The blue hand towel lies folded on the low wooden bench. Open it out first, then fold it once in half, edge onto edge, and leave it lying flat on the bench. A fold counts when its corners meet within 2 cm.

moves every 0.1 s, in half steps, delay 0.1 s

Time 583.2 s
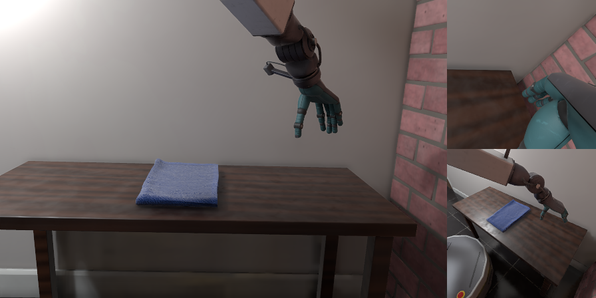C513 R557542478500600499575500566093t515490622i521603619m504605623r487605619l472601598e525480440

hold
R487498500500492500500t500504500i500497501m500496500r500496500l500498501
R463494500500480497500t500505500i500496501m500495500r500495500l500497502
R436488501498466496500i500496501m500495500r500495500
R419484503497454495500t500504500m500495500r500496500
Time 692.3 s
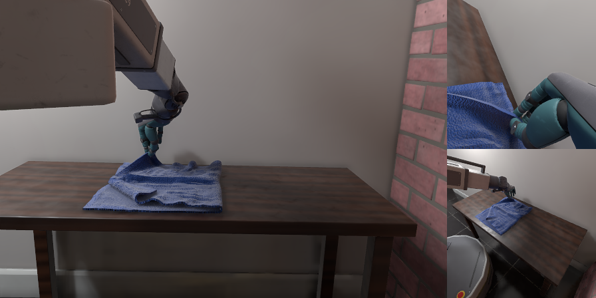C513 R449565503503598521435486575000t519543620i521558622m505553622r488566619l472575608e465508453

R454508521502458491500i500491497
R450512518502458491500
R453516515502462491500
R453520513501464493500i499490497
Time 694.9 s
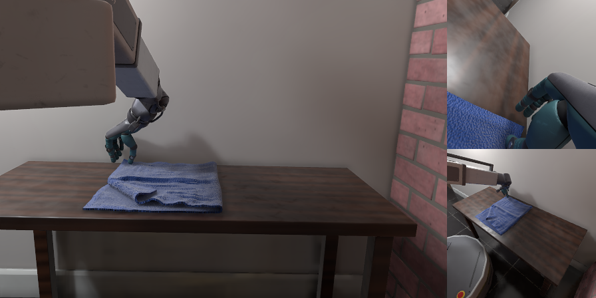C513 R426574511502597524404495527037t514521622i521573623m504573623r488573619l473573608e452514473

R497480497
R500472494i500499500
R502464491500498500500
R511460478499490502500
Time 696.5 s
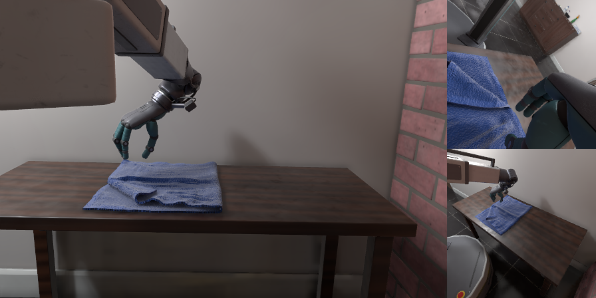C513 R447560470484599504419490442036t515522622i521573623m504573623r488574619l473575608e471503465

R538518433490454499500
R531528445491462498500
R521532460494474498500
R511522478496486499500
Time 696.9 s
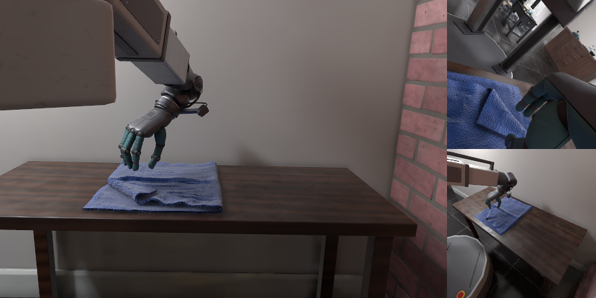C513 R455563456485599494441486420036t515522622i521573623m504573623r488574619l473575608e472506461

hold
hold
hold
R503522500
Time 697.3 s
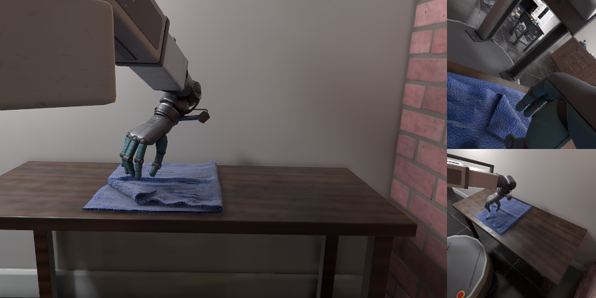C513 R456566453485599491446485417036t515522622i521573623m504573623r488574619l473575608e471509461

R503542500
R500544500
R500532500
R501516498
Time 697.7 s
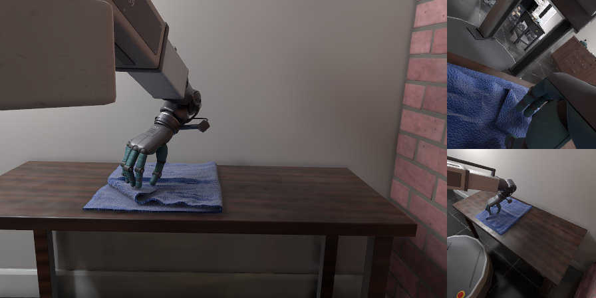C513 R456572453486599491446484417036t515522622i521573623m504573623r488574619l473575608e471515461

hold
hold
R502500501
Rt501507500i500493500m500493500r500493500
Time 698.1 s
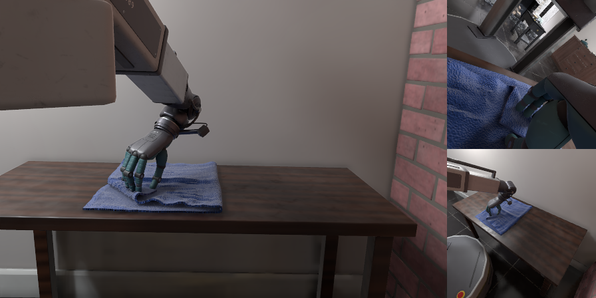C513 R456574453486599491446485417036t515522622i521573623m504573623r488574619l473575608e471517461

Rt503522498i501492500m500493501r500492500
Rt503524497i501491500m500492501
Rt503520496i500489498m500491499
Ri499486497m500489498
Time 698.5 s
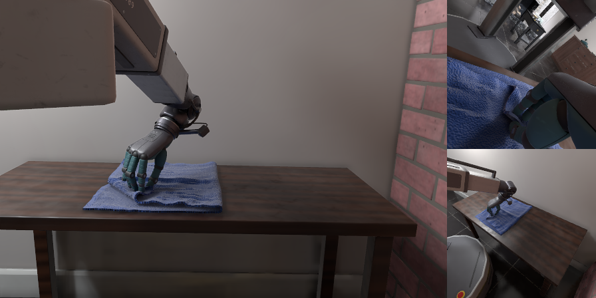C513 R456574453486599491446485417007t518542620i522564623m504565624r488566619l473575608e471517461

Ri499486496m501489497
Rm501490497
Ri499489497
hold
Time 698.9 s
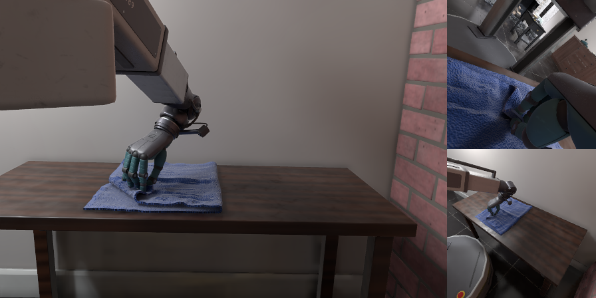C513 R456574453486599491446485417000t518543620i522560622m504554621r488566619l473575608e471517461

hold
Ri499492498
hold
Rt501506498
Ri500493498
R500492497
R494480492
R489470485
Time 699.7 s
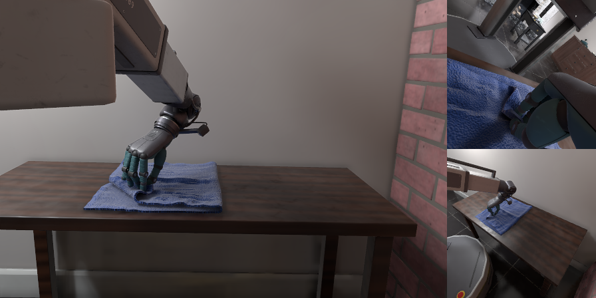C513 R456573453486599491446485417000t518543621i522559622m504553621r488566619l473575608e471516461

R484466481
R487472484
R494486492500500500500
hold
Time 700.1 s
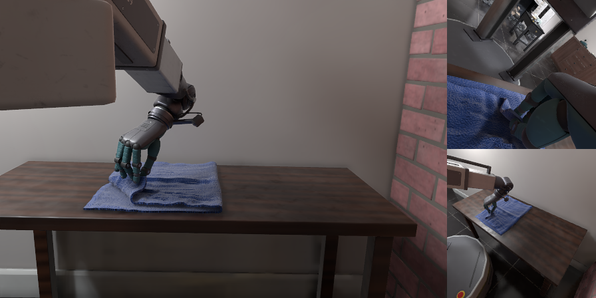C513 R453567449486599491446485417000t518543621i522559622m504552621r488566619l473575608e468511458

hold
hold
hold
R489496485501510498500
R475492471500522497500
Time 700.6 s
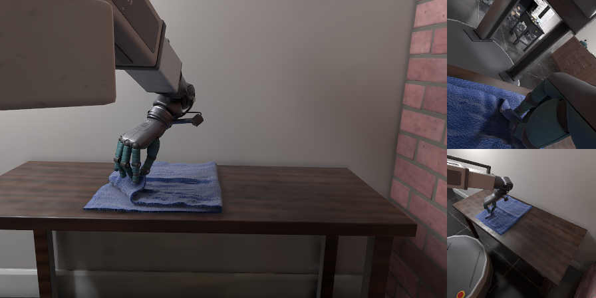C513 R453567449486599491445485417000t518542621i522559622m504552621r488566619l473575608e468510457

R467490464500528497500
R467492467501530496500
R466496469501530496500
R465502470501532496500
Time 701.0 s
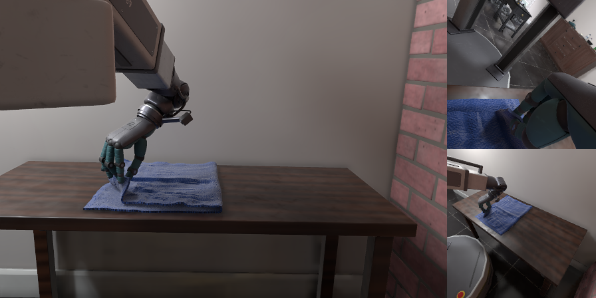C513 R446566443488599495430488430000t518542621i522559622m504552621r488566619l473575608e465508447

R464510475500534497500
R463514479498534496500
R462518483498532496500
R462522486498530496500
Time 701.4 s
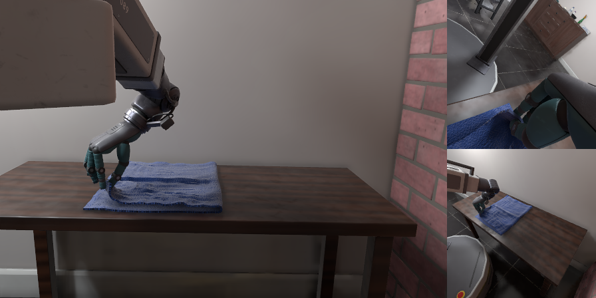C513 R438568438491600497415491449000t518542621i522558622m504552621r488566619l473575608e462507437

R467520490500526497500
R472518492500522497500
R485510496
hold
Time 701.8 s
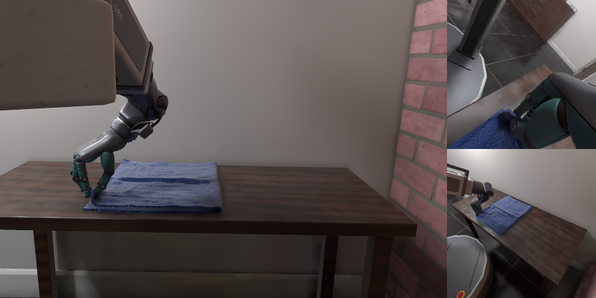C513 R431572436494600497407493465000t517542621i522558622m504552621r488566619l473575608e457510430

hold
hold
R501506496
R499510492
R499512492
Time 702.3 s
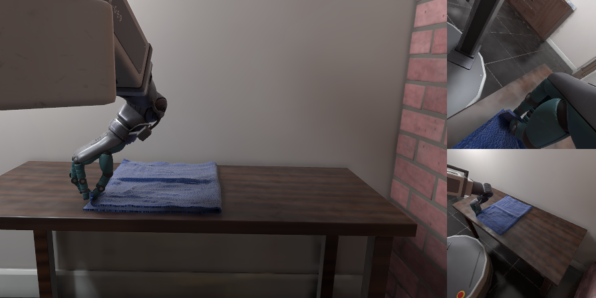C513 R431573435493600497407493465000t517542621i522558622m504552621r488566619l473575608e457511430

R500510494
R500506497
hold
hold
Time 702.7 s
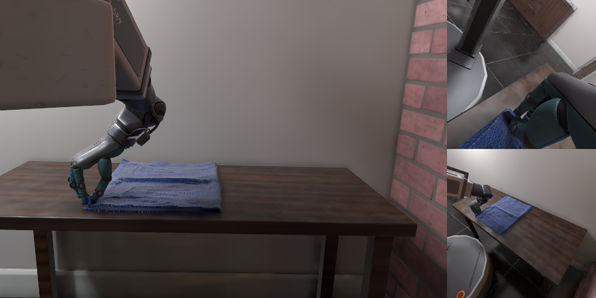C513 R431575434494600497407493465000t517542621i522558622m504552621r488566619l473575608e456512429

R500498500t497494501i499501500m499507502r500493500l501487500
R500498500499498502500t497489501i499505501m499512503r500497500l500490500
R497496500t497484501i499509501m500517502r500502500l500496500
R497494500497498503500t498482500i500511501r500508500l500506500
R497490500497496503500t499481499i500510500m500509499r500510500l500509500
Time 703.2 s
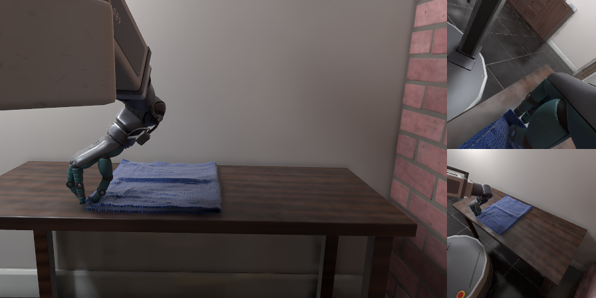C513 R430574434493600497407492464016t515533622i521563623m504564623r488563619l473566608e456512429

R496490502497494503500t500482499i500510500m500508500r500511500l500510499
R496486502496494505500t501491500i500510500m500509500r500511500l500510499
R495480503495492506500t501496501i500510500m500510500r500511500l500509498
R498468506495492506500t501498501i500509500m500509500r500509500l500509498
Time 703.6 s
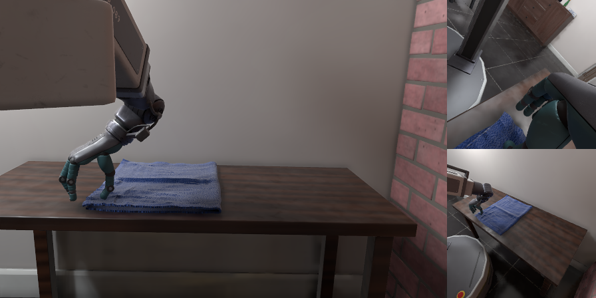C513 R429572434491599494408489461049t514512621i521576623m504576623r488577619l473578607e455511431

R502460510495492506500
R511452517496492505500
R522444526496494505500
R538434532
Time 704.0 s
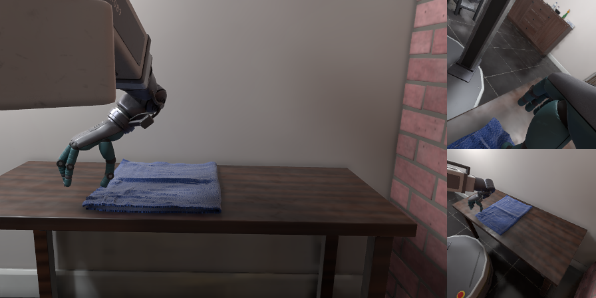C513 R429564436488599490411485456059t515510622i521585623m504585623r487585619l473586605e456507435

R555430534499502502500
R576434530504510498500
R593442523507516495500
R601446517508518494500
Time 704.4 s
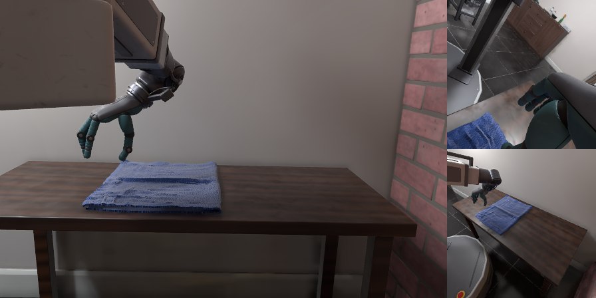C513 R440551443486599491411484458059t515510622i521585623m504585623r487585619l473586605e465496440

R602448518508518494500
R602448518508520494500
R602448518508520494500
R599450516508518494500
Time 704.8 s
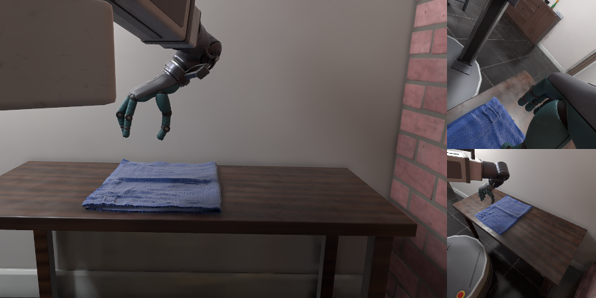C513 R460539447489599498406489469060t515510622i521585623m504585623r487585619l473586605e482485438

R594454516507518495500
R578462513507516495500
R560470509505512497500
R535484506503506497500
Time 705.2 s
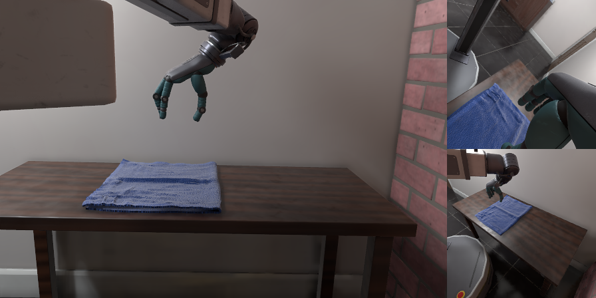C513 R479530451492600505402493481060t515510622i521585623m504585623r487585619l473586605e497476436

hold
R504500501
hold
hold
hold
